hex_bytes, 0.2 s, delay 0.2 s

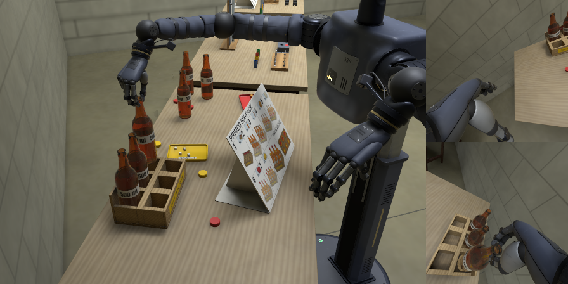R -251 575 1143, 0 100 0, -47 0 -88, 17, tips 14 28 124, 24 61 125, 6 60 126, -10 43 56, -22 42 51. L 247 503 626, 0 100 0, 94 0 34, 96, tips 15 12 123, 21 -106 124, 4 -106 125, -13 -107 122, -28 -104 102. Base. Camera 903, -1 54 84, 100 2 0

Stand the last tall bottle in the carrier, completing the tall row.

7F9801855800800800F8E800800800800800800800800800800800800800800800800800800800800800000800800800800800800800800800800800800800800800800800800
